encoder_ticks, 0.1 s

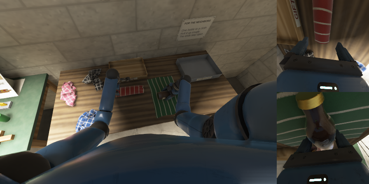R joints 29 15 71 27 -101 -118, 470 -321 29, 0 50 -86, -100 0 0, 74. L joints -20 18 89 -3 -98 99, 554 60 128, 17 0 -99, -97 17 -17, 94. Torso joints 777. Base. Camera 95 -13 865, 47 -9 -88, -19 -98 0
2380,2223,2852,2350,903,710,74,1825,2257,3063,2011,929,3173,94,777,0,0,2048

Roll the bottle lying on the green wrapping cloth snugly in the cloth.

2380,2222,2853,2350,903,710,78,1825,2256,3063,2011,929,3173,94,777,0,0,2048
